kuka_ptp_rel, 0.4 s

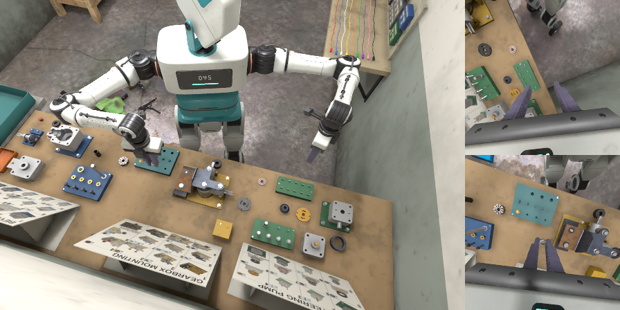R joints 86 54 -72 120 96 -105 -102, 382 -226 178, -1 -1 -100, 20 98 -1, 16. L joints 102 75 -85 106 98 -105 -93, 401 401 212, 0 0 -100, -82 58 0, 60. Torso joints 393. Base. Camera 853 30 1090, -47 6 -88, 8 100 2

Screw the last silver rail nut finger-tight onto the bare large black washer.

R: PTP_REL {A1 2.05, A2 -13.45, A3 -4.42, A4 -2.42, A5 -0.88, A6 2.58, A7 -31.68}
R: GRIP(0.1)
L: PTP_REL {A1 0.13, A2 0.37, A3 -1.56, A4 0.53, A5 -0.36, A6 1.39, A7 -0.03}
SET_torso({t1 8.1})
